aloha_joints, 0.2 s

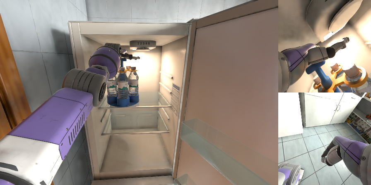R joints -22 27 -25 76 -19 -15 74, 116 -227 605, -14 24 -96, 95 -25 -20, 0, tips 14 40 123, 18 51 125, 7 44 68, -10 41 60. L joints 110 30 -22 19 12 -37 4, 699 541 1449, 62 34 -71, -63 -32 -71, 62, tips 111 -40 63, 22 -103 119, 4 -131 118, -14 -113 116. Torso joints 540. Base. Head 32 17. Camera 82 49 1481, 81 50 -29, 52 -85 0
[1.912, 0.516, -0.382, 0.327, 0.207, -0.648, 0.066, 0.65, 0.111, -0.040, 0.063, 0.022, -0.103, 0.119, 0.004, -0.131, 0.118, -0.014, -0.113, 0.116, -0.377, 0.470, -0.443, 1.327, -0.338, -0.269, 1.297, 0.00, 0.014, 0.040, 0.123, 0.018, 0.051, 0.125, 0.007, 0.044, 0.068, -0.010, 0.041, 0.060, 0.540, 0.000, 0.000, 0.000, 0.550, 0.299]

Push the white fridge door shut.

[1.922, 0.512, -0.383, 0.310, 0.207, -0.641, 0.062, 0.67, 0.111, -0.040, 0.064, 0.022, -0.107, 0.119, 0.004, -0.131, 0.118, -0.015, -0.118, 0.115, -0.377, 0.470, -0.443, 1.328, -0.338, -0.269, 1.297, 0.00, 0.015, 0.042, 0.123, 0.017, 0.048, 0.124, 0.007, 0.044, 0.068, -0.010, 0.041, 0.060, 0.540, 0.000, 0.000, 0.000, 0.550, 0.299]
